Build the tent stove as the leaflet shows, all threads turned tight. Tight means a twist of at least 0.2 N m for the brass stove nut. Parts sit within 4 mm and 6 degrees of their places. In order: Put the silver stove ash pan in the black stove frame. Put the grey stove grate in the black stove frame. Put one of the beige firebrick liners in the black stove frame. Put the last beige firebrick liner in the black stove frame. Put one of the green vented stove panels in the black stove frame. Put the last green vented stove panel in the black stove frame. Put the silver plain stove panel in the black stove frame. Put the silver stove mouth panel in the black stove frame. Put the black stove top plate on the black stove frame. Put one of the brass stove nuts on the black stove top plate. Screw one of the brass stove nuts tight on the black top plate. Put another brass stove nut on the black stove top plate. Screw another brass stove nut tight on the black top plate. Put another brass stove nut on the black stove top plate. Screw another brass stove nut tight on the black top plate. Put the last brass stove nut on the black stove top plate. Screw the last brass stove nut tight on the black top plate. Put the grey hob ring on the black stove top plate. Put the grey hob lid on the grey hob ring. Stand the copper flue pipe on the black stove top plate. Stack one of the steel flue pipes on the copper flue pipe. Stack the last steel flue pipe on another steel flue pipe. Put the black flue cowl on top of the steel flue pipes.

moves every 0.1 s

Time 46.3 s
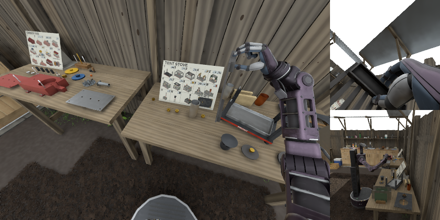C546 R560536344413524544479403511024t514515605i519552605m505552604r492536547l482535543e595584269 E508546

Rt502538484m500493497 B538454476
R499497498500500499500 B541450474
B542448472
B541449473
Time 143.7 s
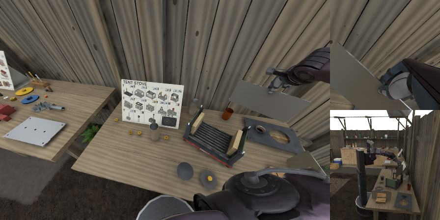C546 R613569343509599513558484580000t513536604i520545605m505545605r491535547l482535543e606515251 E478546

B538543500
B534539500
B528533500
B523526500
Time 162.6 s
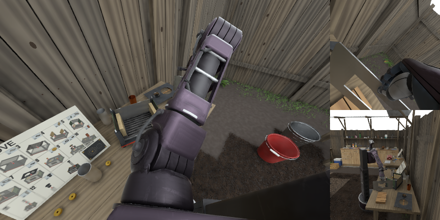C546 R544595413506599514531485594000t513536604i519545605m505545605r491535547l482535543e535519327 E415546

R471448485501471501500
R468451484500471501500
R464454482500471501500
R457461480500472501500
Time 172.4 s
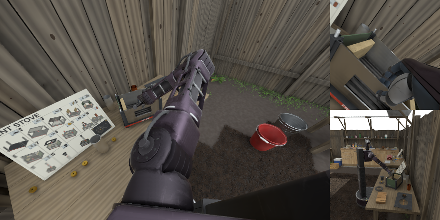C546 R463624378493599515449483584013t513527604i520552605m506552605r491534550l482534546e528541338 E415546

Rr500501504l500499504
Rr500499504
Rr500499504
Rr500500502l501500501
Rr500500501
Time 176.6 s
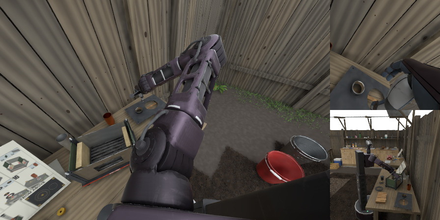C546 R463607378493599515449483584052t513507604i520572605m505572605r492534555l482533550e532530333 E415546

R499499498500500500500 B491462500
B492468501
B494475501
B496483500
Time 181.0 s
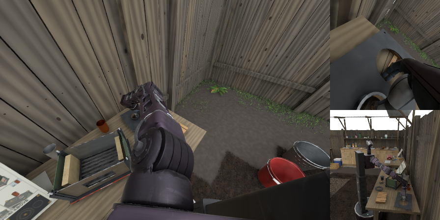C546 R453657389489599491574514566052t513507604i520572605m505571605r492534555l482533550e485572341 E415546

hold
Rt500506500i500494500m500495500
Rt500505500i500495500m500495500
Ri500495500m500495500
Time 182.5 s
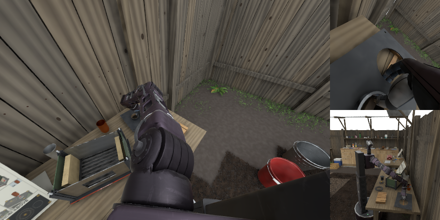C546 R453658388489599490574515566031t512518604i520561605m505561605r492534551l482533545e485572341 E415546

R501498499498500501500r500500498l500500498
R501498500496500503500
R501497500495500505500
R501497500494500507500i498482495r500501499l500501499
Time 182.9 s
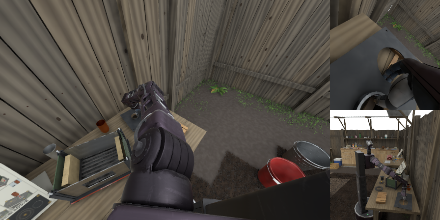C546 R453657389486598486573520565030t512518604i520560605m505560605r492534549l482534544e486572341 E415546

R501497500494500507500
R501497500494500507500
R501496499495500506500
R501495499495500506500m500486494r500501499l500501499
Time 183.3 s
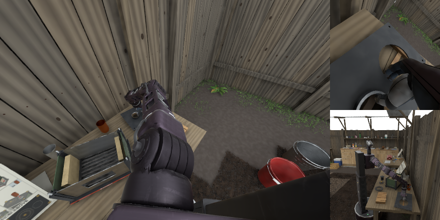C546 R453657389476595478571532563025t513521604i519560605m505557604r492535548l482534543e488571342 E415546

R501491499496500505500
R500485499497500504500t503529488i498481495m500488495
R501476499
R502468499
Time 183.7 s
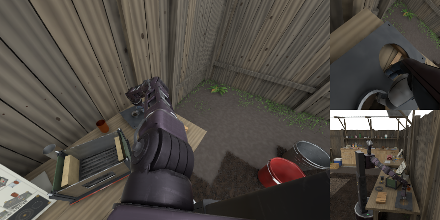C546 R453654388471592474569538561023t512523603i520561605m506556604r492535547l482535542e491568342 E415546

R503469500
R503469500
R502479500t505527489i498479493r499501499
hold
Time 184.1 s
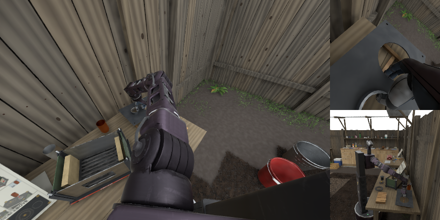C546 R454645388471592474569538561022t511523603i520560605m506556604r492536547l482535542e495562344 E415546

hold
hold
hold
R502489498501498499500
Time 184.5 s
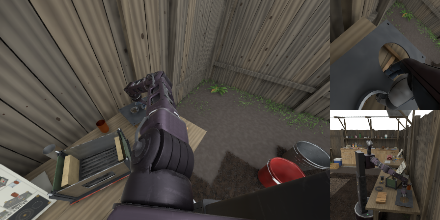C546 R454645388471592474569539561022t511523603i520560605m506556604r491536547l482535542e495562343 E415546

R501485497501497500500
R501480496501495500500t506527489i498480494
R502479494502494500500
R502478493502493500500
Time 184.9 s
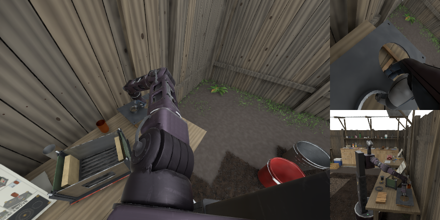C546 R454641387472592472565539565022t512523603i520560605m506556604r491536547l482535542e498559344 E415546

R501478491502493500500
R501479491501492500500
R501479490501491500500
R501480490501491500500
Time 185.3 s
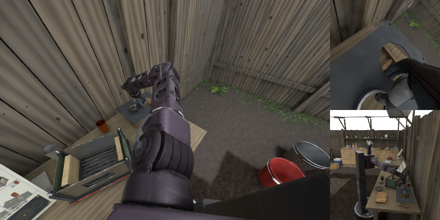C546 R454635384474592470557539572022t513523603i520560605m506556604r491536547l482535542e502554344 E415546

R501480489502491500500
R501482490502492500500
R501482490502492500500
R500483490502492500500
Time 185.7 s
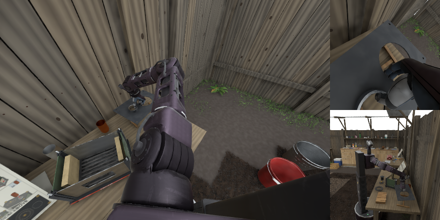C546 R454629380477592468547539579022t513523603i520560605m506556604r491536547l482535542e506550344 E415546

R501483490502491500500
R500483490502491500500e510496499
R501483491502491500500
R500484490501492500500
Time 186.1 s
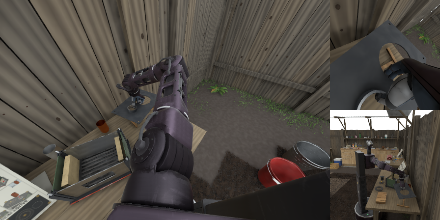C546 R453625377480592467537539585022t513523603i520560605m506556604r491536547l482535542e510547343 E415546

R501485491502492500500
R500485490502492500500
R501485491502491500500
R501485490502491500500
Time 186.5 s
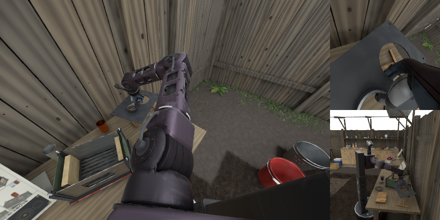C546 R454621373484592465527538588022t513523603i520560605m506556604r491536547l482535542e513545343 E415546

R500485490502491500500
R500485491502492500500
R500486491502492500500
R500486491502492500500
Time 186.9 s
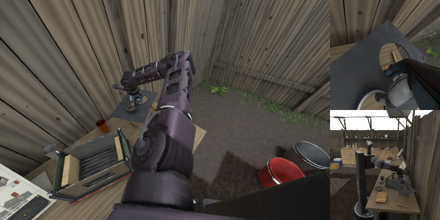C546 R454618370487593464518537591022t513523603i520560605m506556604r491536547l482535542e515543342 E415546

R500486491502491500500
R501485491502491500500
R500486490502491500500
R500486491502492500500
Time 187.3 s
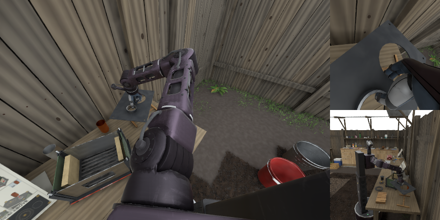C546 R453615367492593464506537593022t513523603i520560605m506556604r491536547l482535542e517541341 E415546

R500487491502492501500
R500487491502491501500
R500487491502491500500
R500486491503492500500
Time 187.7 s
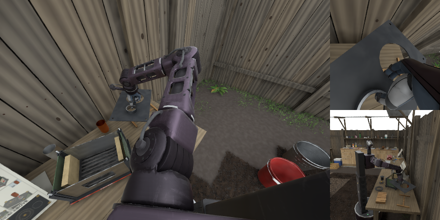C546 R453612364496593464495536593022t513523603i520560605m506556604r491536547l482535542e519539340 E415546

R500487491502492500500
R500487490502491501500
R500488490502491500500t505527489m499490496
R500487491502492500500
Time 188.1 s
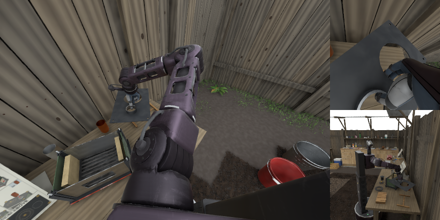C546 R453609360500594465484535592022t513523603i520560605m506556604r491536547l482535542e521538340 E415546

R499488491502492500500
R499488490502491501500
R499489489503491501500
R499489490503492501500
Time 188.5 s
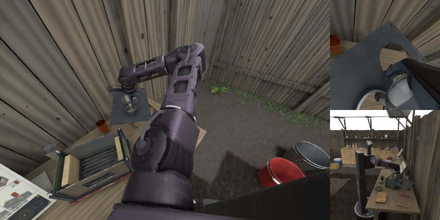C546 R453607357503594466473533590022t513523603i520560605m505556604r491536547l482535542e523537339 E415546

R499489490502492501500
R499490492502493501500
R499492492502494500500
R499493493502495500500
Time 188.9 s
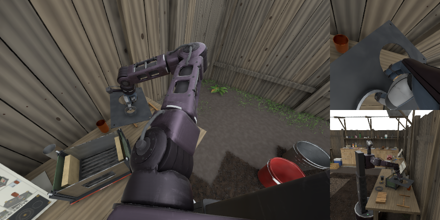C546 R453606355505594467466532588022t513523603i520560605m505556604r491536547l482535542e524536339 E415546

R498494493502495500500
R498494494502496501500
R499494494502496501500
R500494495502497501500
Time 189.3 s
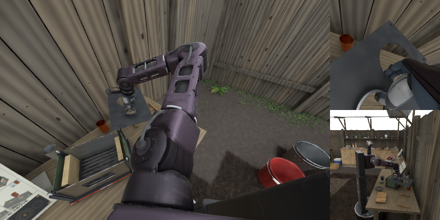C546 R452605353508595468460532586022t513523603i520560605m505556604r491536547l482535542e524536339 E415546

hold
hold
hold
hold
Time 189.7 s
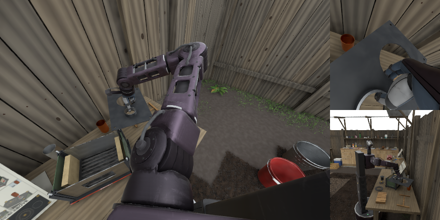C546 R452605352508595469459532586022t513523603i520560605m505556604r491536547l482535542e524536338 E415546

hold
hold
R500493498
hold
R500494498502500501500
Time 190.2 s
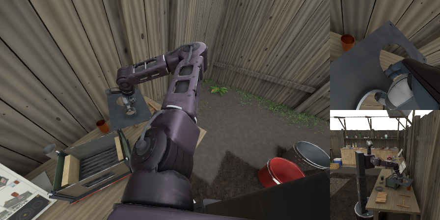C546 R452605352508595469459532586022t513523603i520560605m505556604r491536547l482535542e524536338 E415546

hold
hold
R500495497501498501500
R499496496502496501500
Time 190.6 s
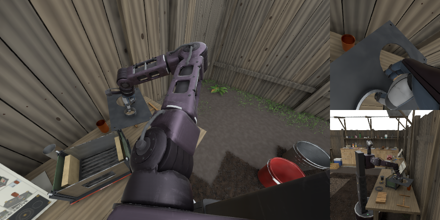C546 R452605352508595469459531586022t513523603i520560605m505556604r491536547l482535542e524536338 E415546

R498497494502495501500
R497497494502495500500t503527489m499490497
R497497493502495500500
R497497493502494501500
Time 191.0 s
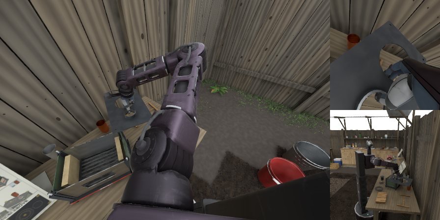C546 R451607350510595471452530582023t513523603i520560605m505556605r491536547l482535542e523536339 E415546

R497496492502493501500
R497496490502492501500
R496495489502492501500
R495495489502492501500
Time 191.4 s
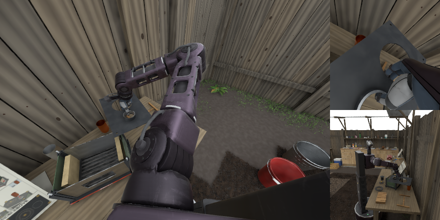C546 R450607347512595473445530578023t513523603i520560605m505556605r491536547l482535542e523536339 E415546

R495495490502492501500
R495495490502491501500
R496494489502492501500
R496494489502492501500
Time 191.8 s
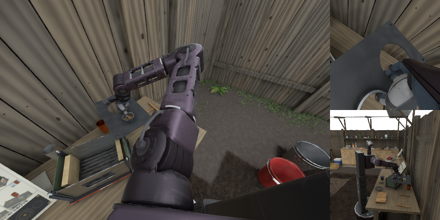C546 R448607343516596475435529571023t513523603i520560605m505556605r491536547l482535542e522537339 E415546

R496494489502492501500
R495494489502491501500
R495493489502491501500
R496493489502492501500
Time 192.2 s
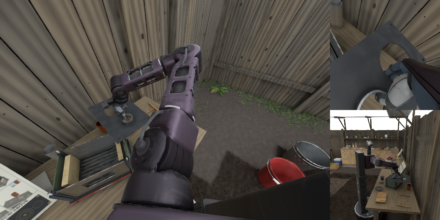C546 R446607340518596478428528564023t513523603i520560605m505556605r491536547l482535542e520538340 E415546

R496493489502492501500
R496493489501492501500
R495493489501492501500
R495493489501492501500
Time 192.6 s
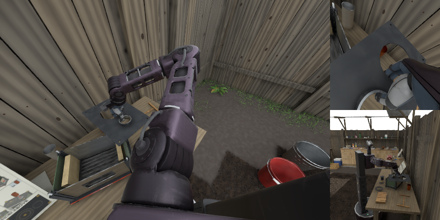C546 R445607336521596481421528555023t513523603i520560605m505556605r491536547l482535542e519538341 E415546

R495493489502491501500
R496493489502491501500
R496493489502492501500
R495493489501492501500
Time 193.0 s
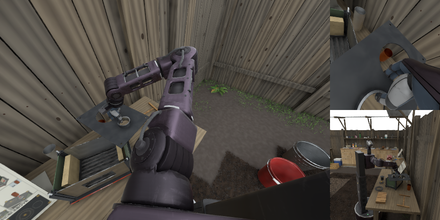C546 R443606333523596485416527547023t513523603i520560605m505556605r491536547l482535542e518539341 E415546

R495492489501492502500
R495492489501492502500
R496493489501493501500
R497493490501494501500
